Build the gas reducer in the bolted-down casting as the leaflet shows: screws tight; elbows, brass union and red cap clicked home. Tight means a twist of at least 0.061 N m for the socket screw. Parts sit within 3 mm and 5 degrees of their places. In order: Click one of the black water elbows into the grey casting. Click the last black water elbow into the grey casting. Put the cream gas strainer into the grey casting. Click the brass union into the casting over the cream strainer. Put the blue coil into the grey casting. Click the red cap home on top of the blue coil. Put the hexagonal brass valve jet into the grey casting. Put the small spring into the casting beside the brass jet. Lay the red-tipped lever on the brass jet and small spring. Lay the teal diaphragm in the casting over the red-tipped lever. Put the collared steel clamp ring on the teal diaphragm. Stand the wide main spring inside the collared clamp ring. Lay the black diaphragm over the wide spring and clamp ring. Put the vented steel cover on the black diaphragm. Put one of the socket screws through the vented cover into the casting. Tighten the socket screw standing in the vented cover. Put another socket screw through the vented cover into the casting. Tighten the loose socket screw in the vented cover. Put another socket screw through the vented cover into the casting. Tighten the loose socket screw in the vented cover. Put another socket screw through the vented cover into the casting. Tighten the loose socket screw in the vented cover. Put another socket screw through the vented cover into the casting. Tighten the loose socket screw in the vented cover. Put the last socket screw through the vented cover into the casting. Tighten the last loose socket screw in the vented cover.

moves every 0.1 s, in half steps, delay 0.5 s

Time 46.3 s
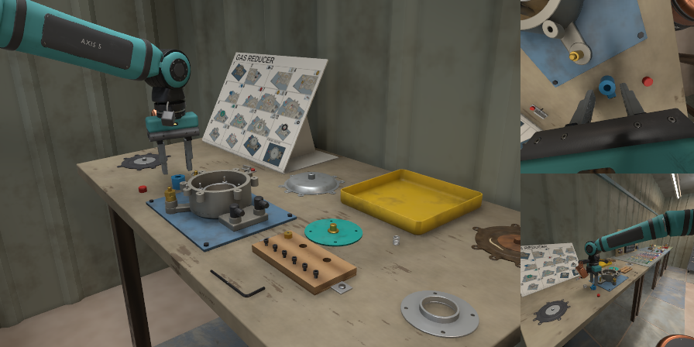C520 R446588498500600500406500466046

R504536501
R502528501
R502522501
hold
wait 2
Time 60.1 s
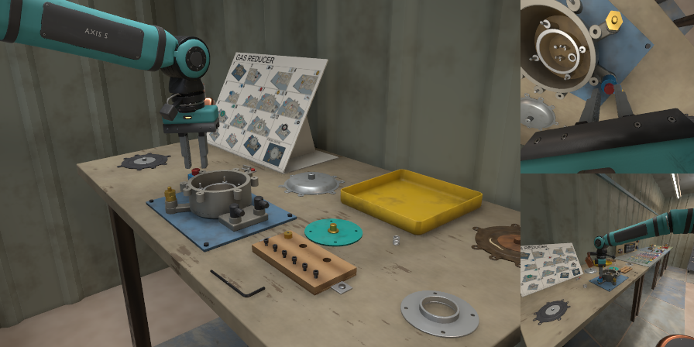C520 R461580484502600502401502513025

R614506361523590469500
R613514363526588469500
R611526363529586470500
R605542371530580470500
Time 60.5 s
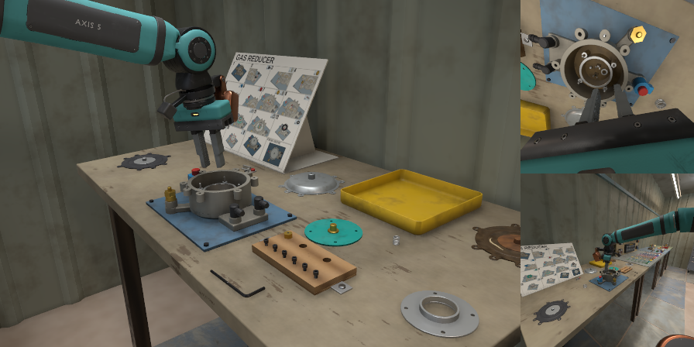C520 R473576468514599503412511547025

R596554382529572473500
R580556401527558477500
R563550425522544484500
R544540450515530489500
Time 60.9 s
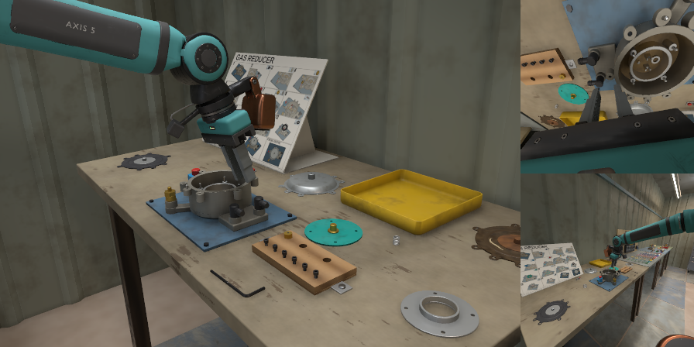C520 R490577447532595504446514583025

R525532471507518493500
R513522487
R507514495
hold
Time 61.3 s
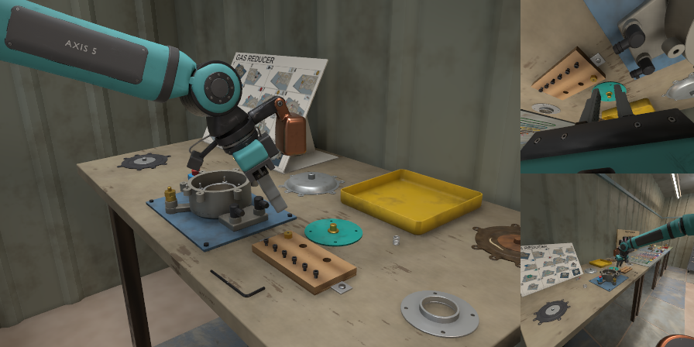C520 R505584430546589504482505598025

hold
hold
hold
hold
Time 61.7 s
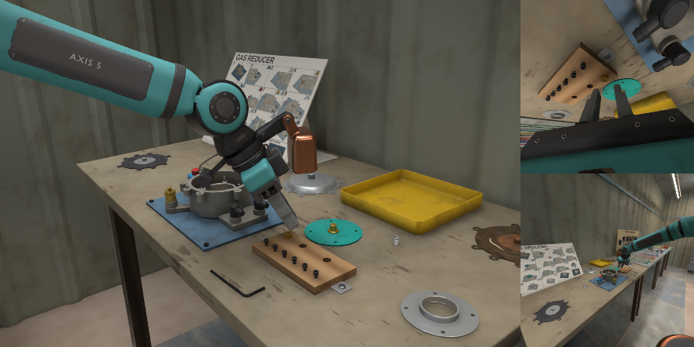C520 R509588425550587504492500600025

hold
R500514500
R498524502
R498528502502498500500
R500524502
hold
R502508500500500500497
hold
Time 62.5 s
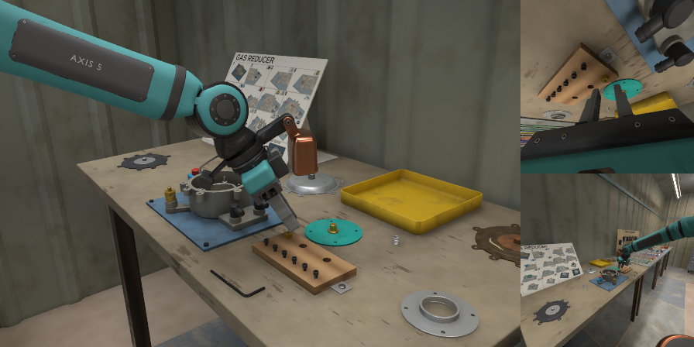C520 R509588424550587503493500600025

R502504500500500500497
hold
R502504500500500500497
hold
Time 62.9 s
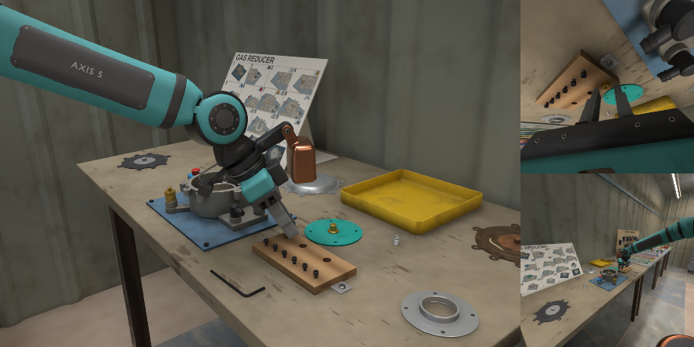C520 R508592424550587504492500600025

R502504502500500500497
hold
R502500502
R500482502500502500497
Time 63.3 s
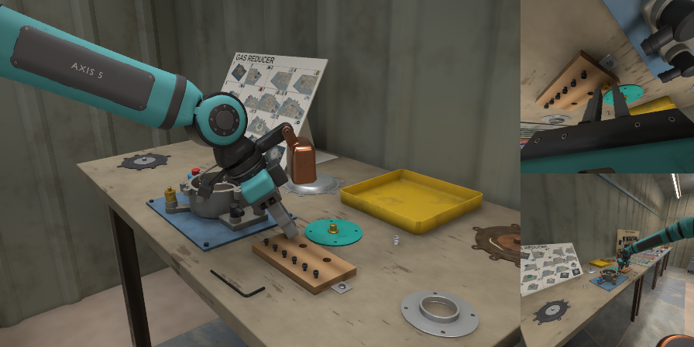C520 R508592424550587504492500600019

R498460506500504502500
R482440525500518504500
R460428547501534508500
R435424578501556510500
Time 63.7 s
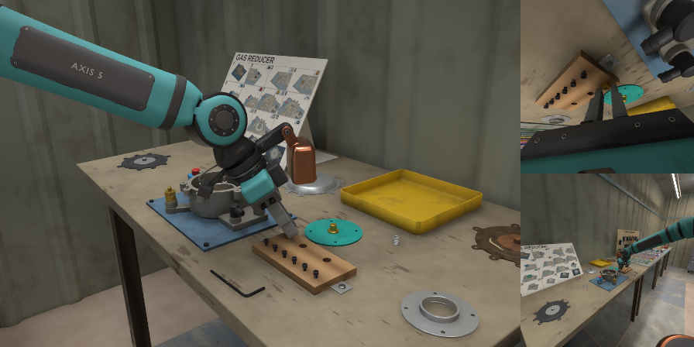C520 R508592424550587504492500600014

R417426601502572512500
R405438614501584510500
R398454620499590506500
R397474622496592501500
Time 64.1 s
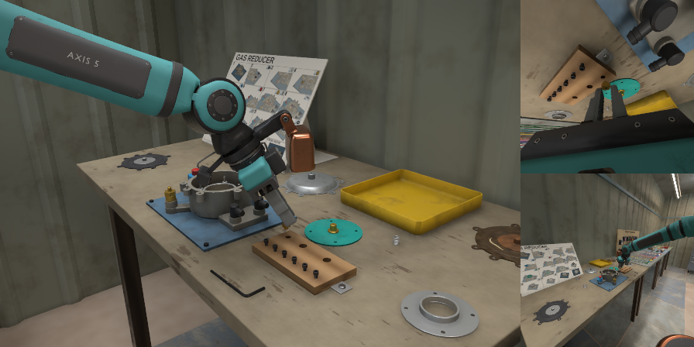C520 R507586426549587502496500600014

R399488620492590497500
R411500606492578493500
R427512587492564493500
R450536560495546494500
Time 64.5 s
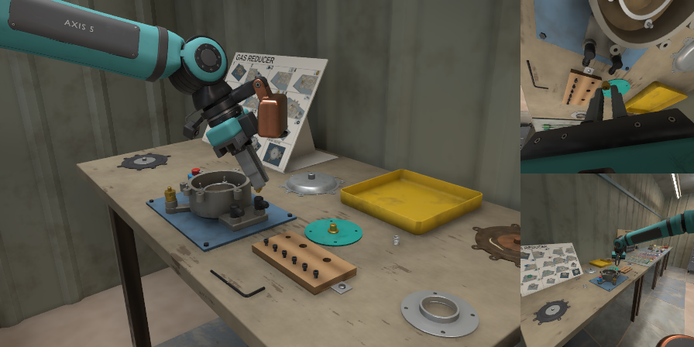C520 R494574441542590486533499594014

R468564538496530496500
R484580520
R493580510
R499564504
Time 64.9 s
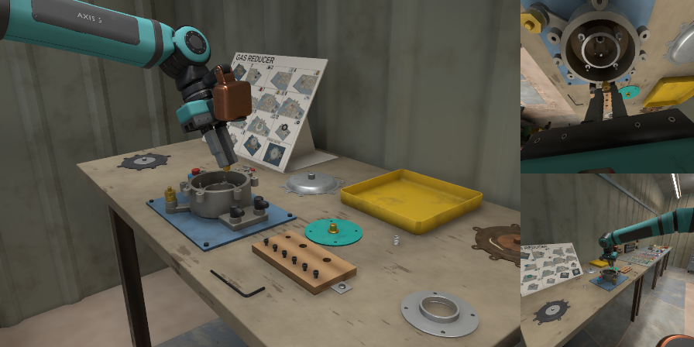C520 R479571459533588466571500570014

R502544501
hold
R503514499
R503508499
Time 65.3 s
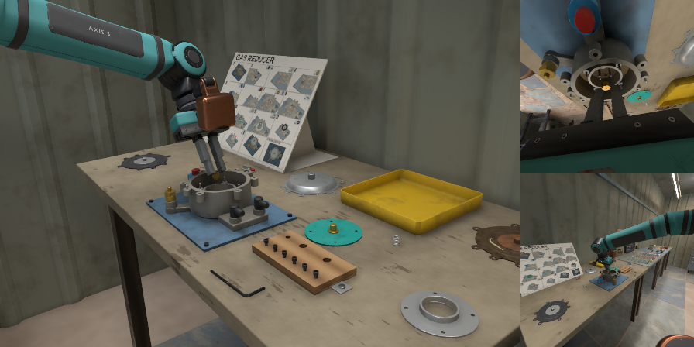C520 R473580465529586459582500557014

hold
hold
hold
hold
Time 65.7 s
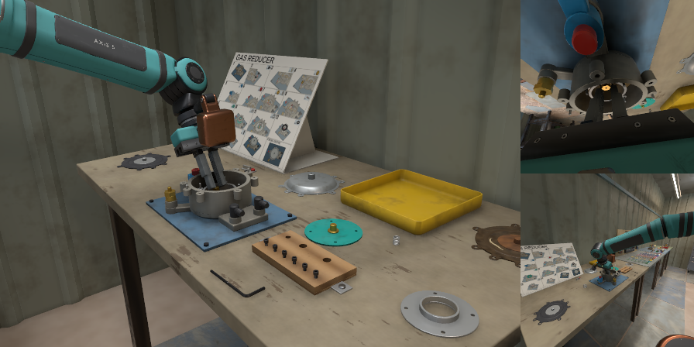C520 R473586465529586459582500557014

R502508501
R502512501
R502514501
R502514501
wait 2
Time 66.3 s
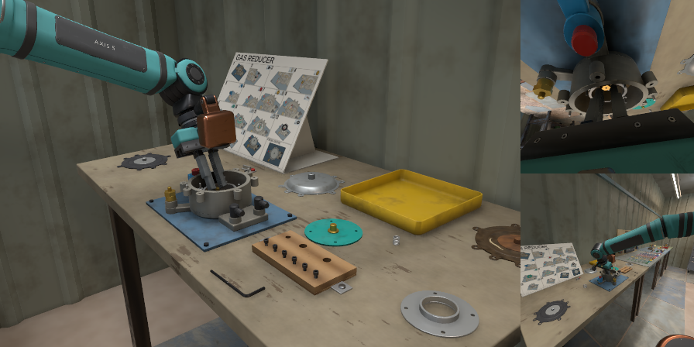C520 R473587465529586459582500557014

hold
R503506499500500500504
hold
hold
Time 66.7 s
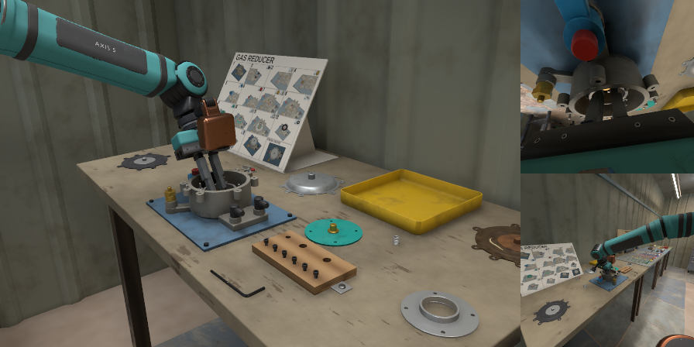C520 R473588465529586459582500557014

hold
R503500499
R503478499
R507450497
